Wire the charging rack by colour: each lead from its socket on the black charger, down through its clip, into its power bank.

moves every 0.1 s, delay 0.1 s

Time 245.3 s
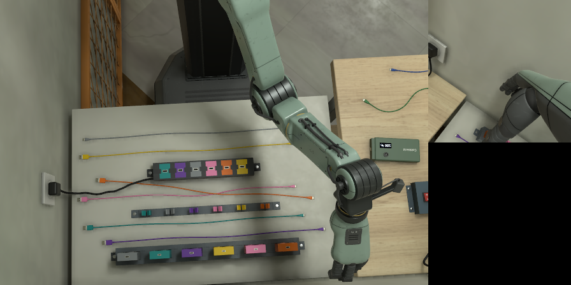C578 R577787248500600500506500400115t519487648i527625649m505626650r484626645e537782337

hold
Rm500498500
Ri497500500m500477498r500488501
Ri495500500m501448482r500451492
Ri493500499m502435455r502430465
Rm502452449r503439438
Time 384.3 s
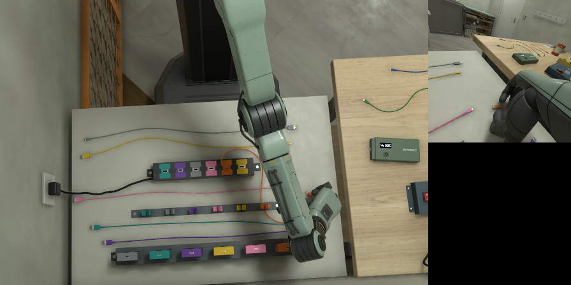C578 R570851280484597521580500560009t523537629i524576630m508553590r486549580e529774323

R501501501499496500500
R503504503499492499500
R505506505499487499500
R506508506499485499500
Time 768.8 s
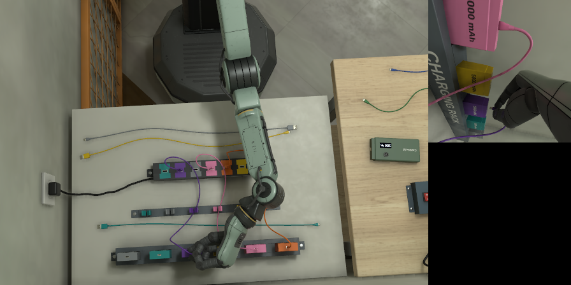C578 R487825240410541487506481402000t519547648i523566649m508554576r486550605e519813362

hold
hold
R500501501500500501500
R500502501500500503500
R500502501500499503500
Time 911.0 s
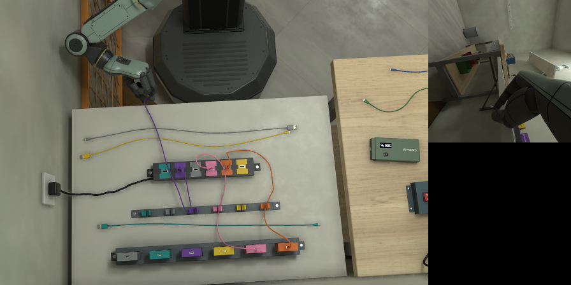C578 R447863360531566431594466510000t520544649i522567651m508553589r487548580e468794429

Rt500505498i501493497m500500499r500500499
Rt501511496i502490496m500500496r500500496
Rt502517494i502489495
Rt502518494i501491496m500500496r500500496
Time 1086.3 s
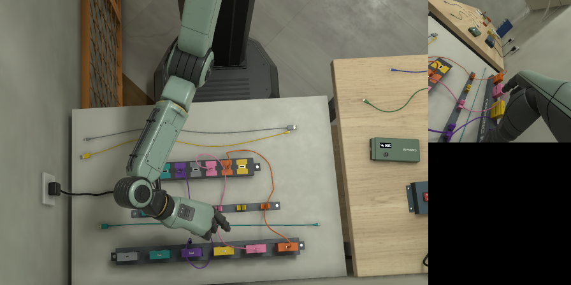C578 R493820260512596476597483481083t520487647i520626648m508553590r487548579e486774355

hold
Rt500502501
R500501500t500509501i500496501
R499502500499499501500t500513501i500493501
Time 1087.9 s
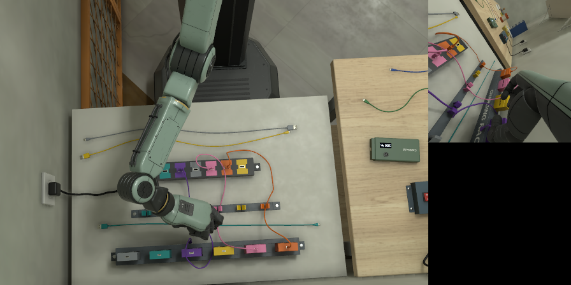C578 R488830257505589455600492495018t522531629i523582630m508553590r487548579e487777359

R498508499495497503500i501495500
R498509499495497503500t500504500i500495500
R497509498494497503500t500496500i500499500
R497509498494498503500t501499499i501495498m500500498r500500499
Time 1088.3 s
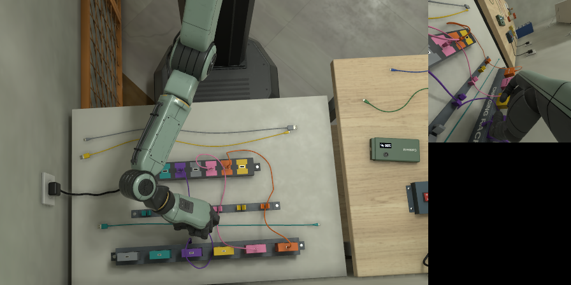C578 R487833256503586449600496499012t522534629i523577631m508553590r487548579e487778361

R497508498495498503500t500499500i500499500m499500500r500500501
R497508499495497503500t500503500
R497508499495497503500t500504501m500500501
R497508498495498502500t500502499i500498499r500500499
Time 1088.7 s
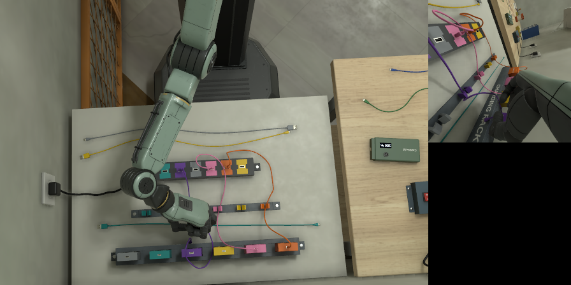C578 R486837255501582442600501504011t522534629i524576630m508553589r487548580e488778362

R498508497495498502500t501504498i501495498m500500496r500500497
R498508498496498502500t500500499i500500501m500500501r500501500
R499507497t500502500i500499500m500499500r500501500
R499506496t499500501i499503501m500500502r500500502
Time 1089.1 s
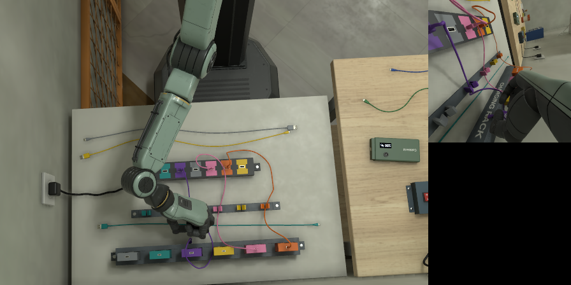C578 R485840254501578438600503506008t523537628i524574630m508552589r487549579e487778362

R499505496t500500501m500500501
R499506497
R499506497
R500506496
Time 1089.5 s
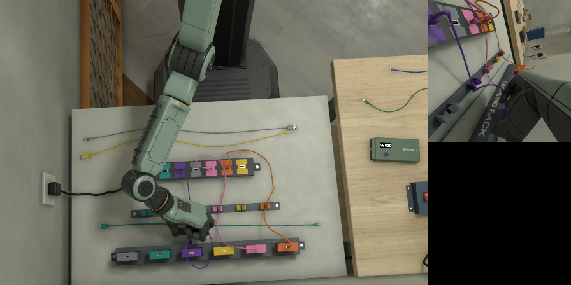C578 R485843252501578438600503506008t522537628i524576630m508552590r487548580e486777359

R500505496
R499505496
R499504497
R500503498
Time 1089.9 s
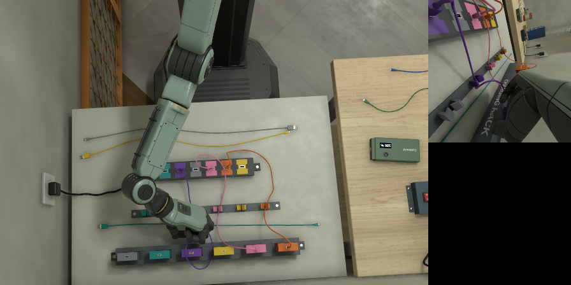C578 R484845250501578438600503506008t523537628i524576630m508552590r487548580e486775357

hold
R500500500
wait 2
R500500499499499500500t500502500i500498500
R500501497499498501500t500501500i500499500
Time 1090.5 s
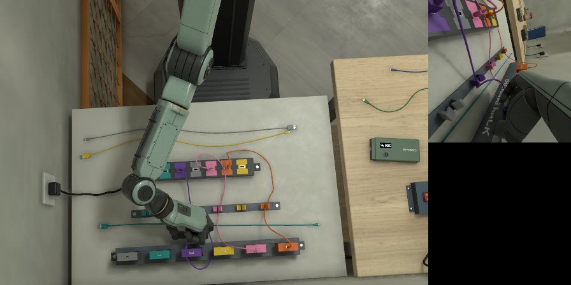C578 R484846250501578438600503506008t523537628i524576630m508552590r487548580e485775356

R499502495500497501500t500503499i501497499m500500498r500500498
R499502494500496501500t499502500i500498500m500501500r500500499
R500502494500496501500t500500499i500498500m500501500
R500501494500496500500t500503499i500496499m500500498r500500498
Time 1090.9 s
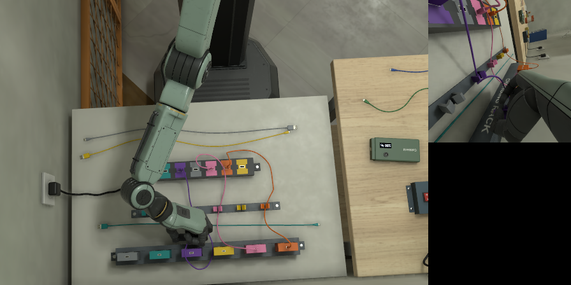C578 R484847248503578437599505511004t522539628i524573630m508553589r487548579e484772352

R500502496t500500501i500499500m500500501r500500501
R499502497t500501500i500498499m500499500r500500501
R500502498t500500501i500501501m500500502
R500502497
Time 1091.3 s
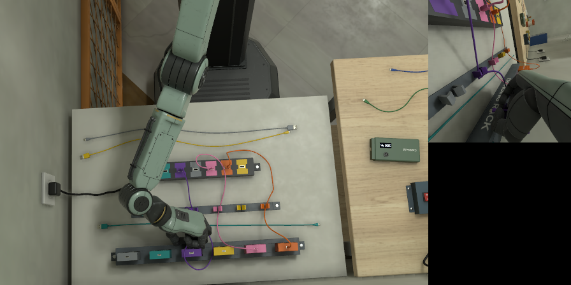C578 R484847246505578437599505514002t522541627i524571630m508552589r487548579e482770349

Rt500499502i500501501
hold
Rt500498503
hold
Rt499497503
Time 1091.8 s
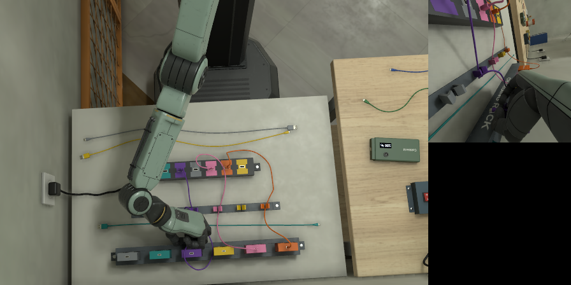C578 R484847246505578437599505514001t523542628i524572631m508553590r487548579e482770349

R501501498
R500499498t499496503
R499497499
R499495499
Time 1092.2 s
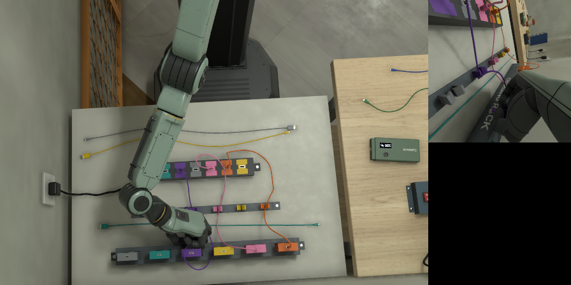C578 R484846246505578437599505514003t523540629i524572631m508553590r487548579e483770349

R499495500t499497501
R499497501t500500499
Rt500502499
R500499500t501502499
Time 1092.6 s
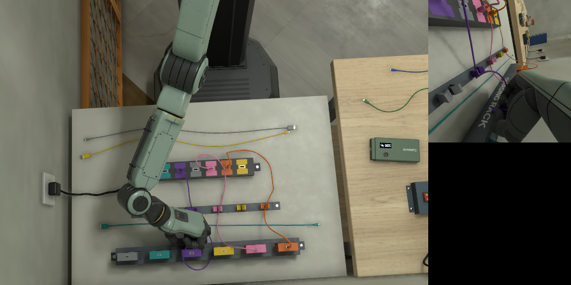C578 R483845246505578437599505514005t522538630i524572631m508553590r487548579e483771350

Rt500502499
hold
Rt500502499i500498500
Rt500505500i500495500
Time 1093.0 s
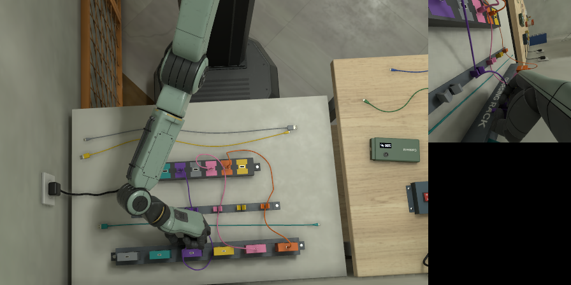C578 R483845246505578437599505514003t522540629i524572631m508553590r487548579e482771350

R499500499
Rt500504500i501495500
R499500499t500503500i501495500
R499500499t500504500i501495500
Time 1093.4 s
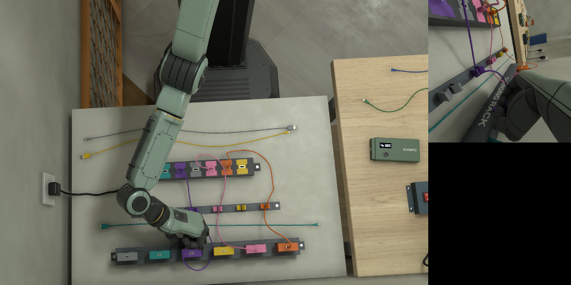C578 R483845246505578437599505514000t522545629i525567631m508553590r487548579e482770349

Rt500504500i500495499
Rt500500499i500499499
Rt500503498i500496498m500500499r500500499
Rt501505497i501494497m500499496r500500496
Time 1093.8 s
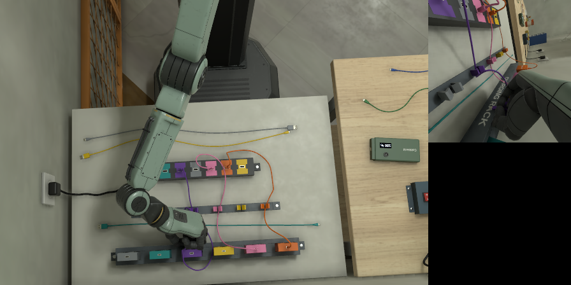C578 R483845246505578437599505514000t522546629i525564631m508553589r487548579e482770349

hold
Rm500500496r500500496
Rm500500496r500500497
Rm500500496r500500497
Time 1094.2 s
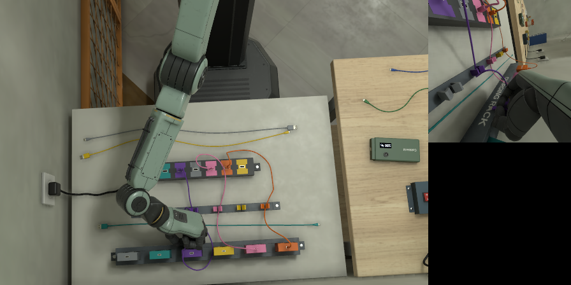C578 R483845246505578437599505514000t522546629i525564631m508552585r487548575e482770349

Rm500500496r500500497
Rm500500496r500501497
hold
Rm500500496r500501497
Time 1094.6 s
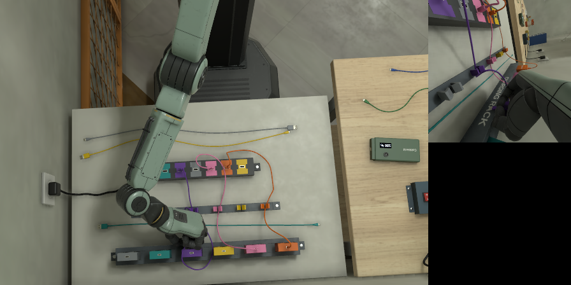C578 R483845246505578437599505514000t522546629i525564631m508552580r487549571e482770349

hold
Rr500501498
Rt501503498i501498498m500500502r500500502
Rt500497499i499505499m500500505r500499507
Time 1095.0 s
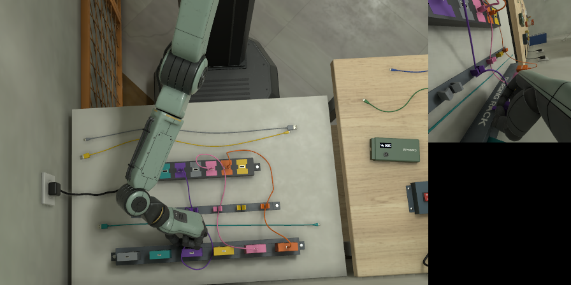C578 R483845246505578437599505514000t522546629i525564631m508552577r487550569e482770349

Rt500494499i499509499m500500512r500500508
Rt500493500i499509500r500499507
Rr500499506
hold
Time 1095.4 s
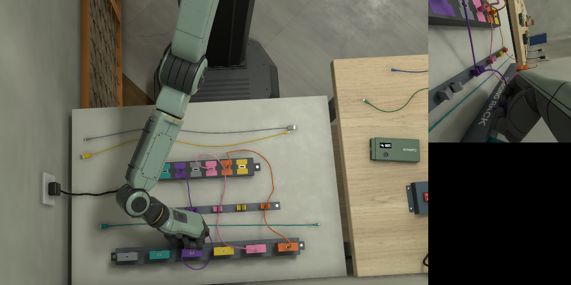C578 R483845246505578437599505514003t522540628i524573630m508552589r487548578e482770349

Rr500500503
hold
hold
hold
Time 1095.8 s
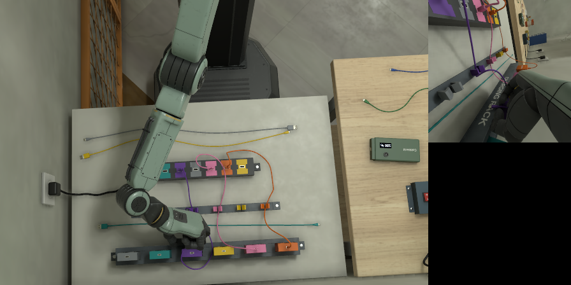C578 R483845246505578437599505514005t522539629i524573631m508552589r487548581e482770349

hold
hold
R500499499
Rr499500499
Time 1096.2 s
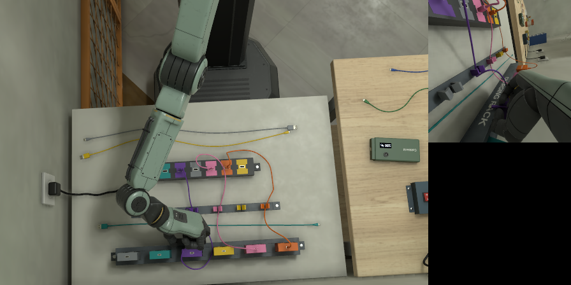C578 R483845246505578437599505514005t522539629i524573631m508552589r487548581e482770349

R499499499
R499499498r500500499
R499498498
hold
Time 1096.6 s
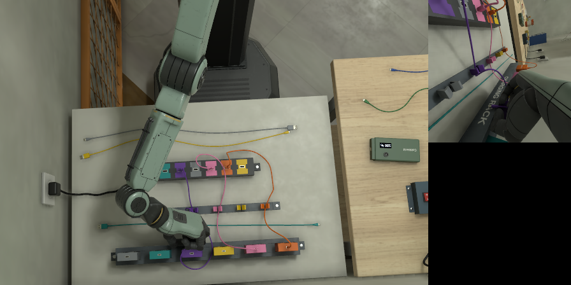C578 R483844245505578437599505514005t522539629i524573631m508552589r486548580e482769348

hold
hold
hold
R501500500498500500500
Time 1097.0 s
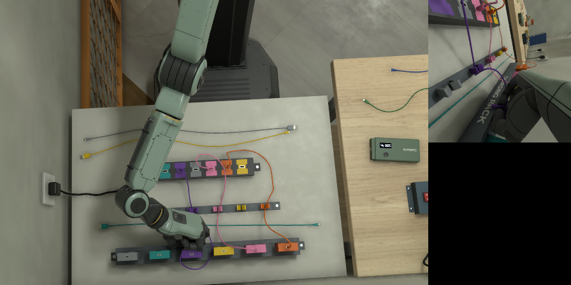C578 R482844245505578437599505514005t522539629i524573631m508552589r487548580e482769348

R501500501496500500500
R501500503493500500500
R502500504490500500500
R502500504489500499500
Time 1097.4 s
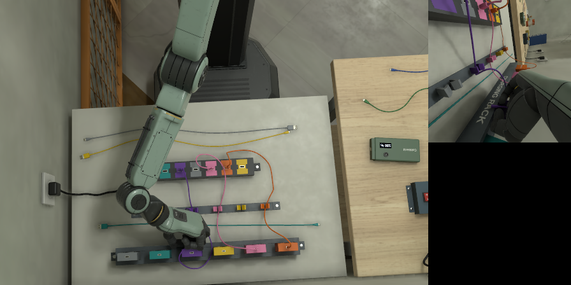C578 R483844245505572431599506514005t522539629i524573631m508552589r487548580e483773354

R502500504489500499500
R501500503491500499500
R501501502494500500500
R501501501497500500500
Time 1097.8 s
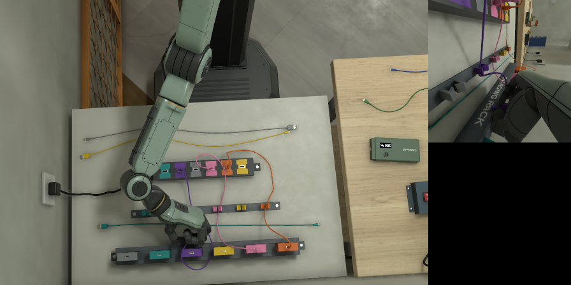C578 R484843247506561421599507513005t522539629i524573631m508552589r487548580e485776359

hold
hold
hold
hold
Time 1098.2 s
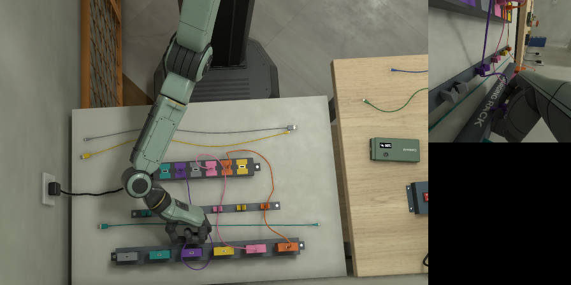C578 R484843247506560420599507513005t522539629i524573631m508552589r487548580e485777359

R499500500500501500500t500501500i500499500
R499501500500502500500t500503499i500497499m500500499r500500498
R499502499500503499500t500501500i500499500m499500501r500500499
R499503499499504499500t500502499i500498499m500500499r500500499
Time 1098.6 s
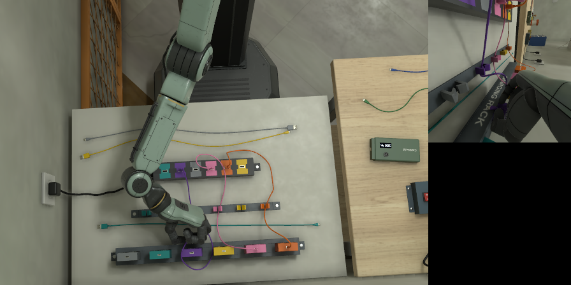C578 R483844246504560420599506510002t522541628i524572630m508552589r487548579e485777360

R498503499499505499500t500500501i500500501m500500501r500500501
R499503499500504499500t500501500i500499500
R499502499500503500500t500503499i500497499m500500498r500500498
R500501498t499500500i500501500m500500501r500500501
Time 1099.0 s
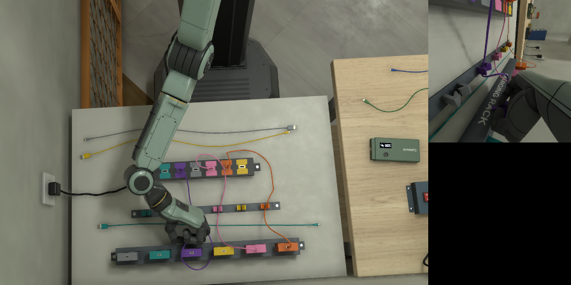C578 R482845246500560420600505504001t522542628i524571630m508552589r487548579e486778361

R500501498t500499500i500501500r500500501
hold
hold
hold
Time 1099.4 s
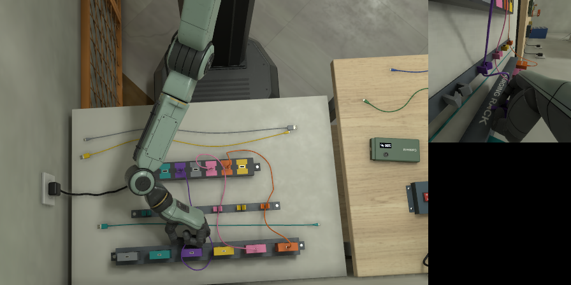C578 R482845245499560420600506503002t522541628i524572630m508552590r487548580e486777361

hold
R500500500498500500500
R500499499497500499500
R500499499495500499500
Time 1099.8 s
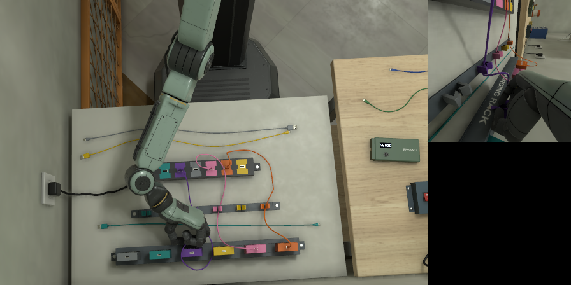C578 R482845245500558418600505503002t522541628i524572630m508552590r487548580e486778361

R499498499494500500500
R500499500495500500500i500500501
R500498499496500500500
hold
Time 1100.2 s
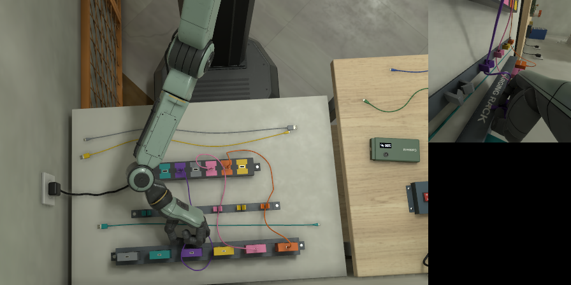C578 R482844245500551414600505503002t522541628i524571630m508552590r487548580e486778363

hold
hold
Rt500503500i500497500
R499501499t500505500i500495500
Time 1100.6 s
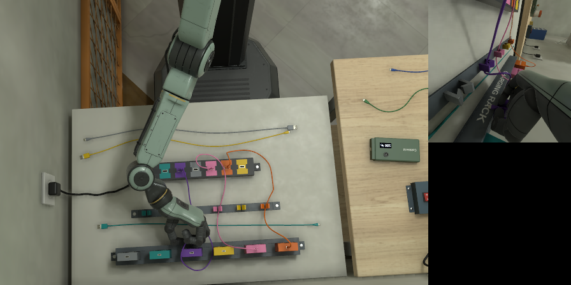C578 R482844245500551414600505503000t522542628i524570631m508552590r487548580e486778363

hold
Rt500504500i501495500
Ri501495500
Rt500503500
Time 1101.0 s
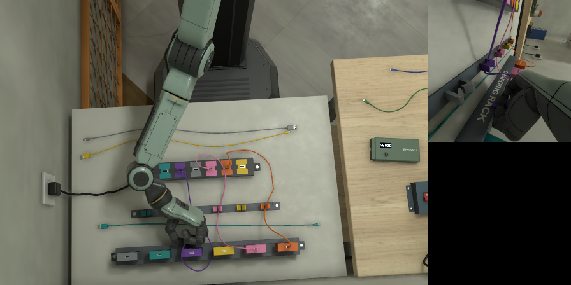C578 R482844245500551414600505503000t522546629i525565631m508552590r487548580e486778363

R500500499t500500499i500499499m500501499
Rt500504498i500496498m500500497r500500498
Rt501506497i501494497m500499496r500500496
Rt501504498i501495498m500500496
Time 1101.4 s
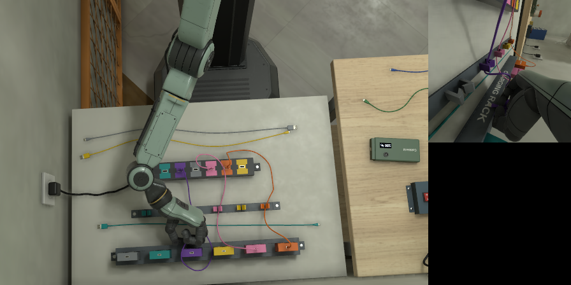C578 R482844245500551414600505503000t522546628i525564630m508552587r487548578e486778363

Rt501505498m500500496r500500496
Rt500504498m500500496r500500497
Rt500502499i500498499m500500496r500500497
Rt500503499i500497499m500500496r500501497
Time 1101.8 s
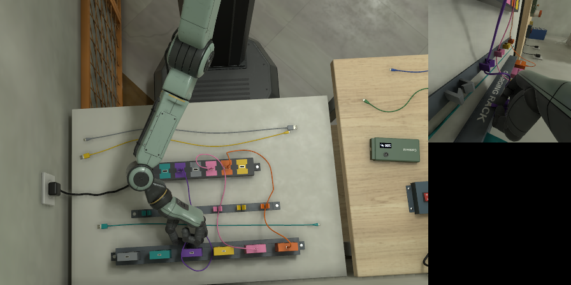C578 R482844245500551414600505503000t522546628i525564631m508552582r487548574e486778363

Rr500501497
Rt501504498i501496498m500501497r500501497
Rt501505498r500501497
R500499500m500501497
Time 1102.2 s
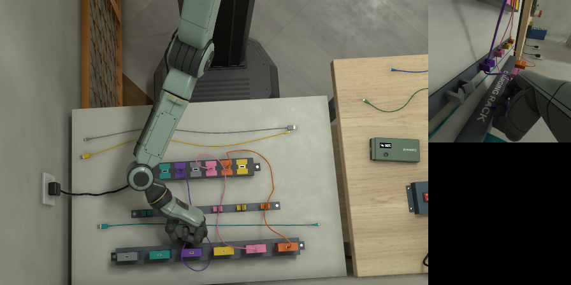C578 R482844245500551414600505503000t522546628i525564631m508553579r487550570e486778363

R500498502t500504498r500501498
R500496503t500503499i500497499
R500493504t500502499m500500501r500500501
R501489503m500500503r500500502
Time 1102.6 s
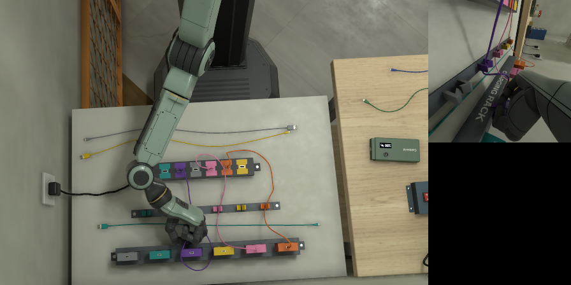C578 R482842246500551414600505503000t522546629i525564631m508553577r487551568e487779365

R502485501t500503499r500500503
R502484500
R502485500
R505489499
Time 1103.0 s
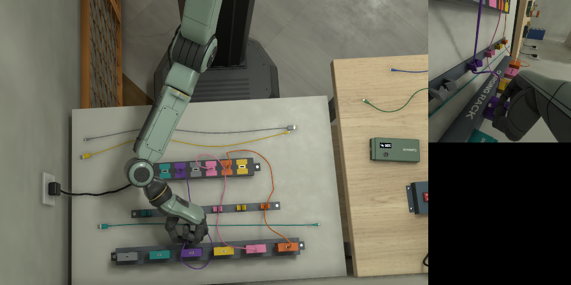C578 R483835246500551414600505503000t522546629i525564631m508553579r486551571e488780367

R508495499
R511501499
R513504499
R511505499
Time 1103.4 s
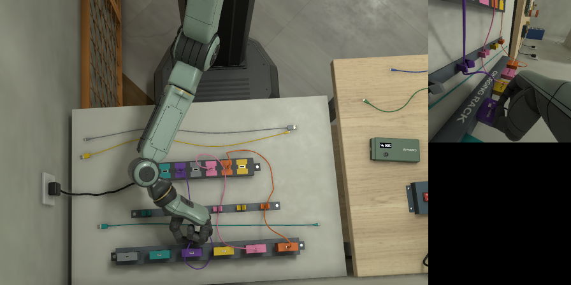C578 R487835245500551414600505503000t522546629i525564631m508553579r486551571e490781368

R507504500
hold
R501501500
hold
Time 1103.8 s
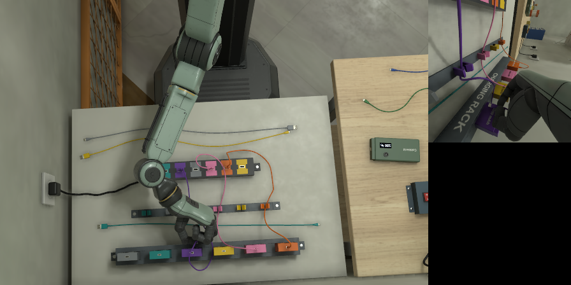C578 R489836245500551414600505503000t522546629i525564631m508553580r486551571e491781368

hold
R500500499499500498500
R499501499499500495500
R497502498500501493500
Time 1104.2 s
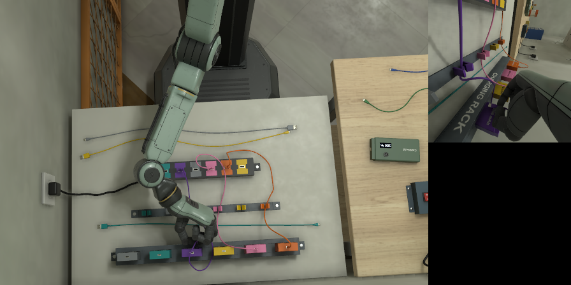C578 R489836245501550414600502503000t522546629i525564631m508553580r486551571e490781367

R497502497500501492500
R498502497499500493500
R499503498499500496500
R500503498
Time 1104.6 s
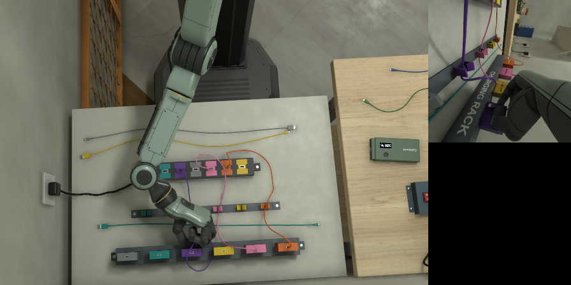C578 R488838244506549413600492502000t522546629i525564631m508553580r486551571e487779364

R500503498
R500502499
R500502500
hold
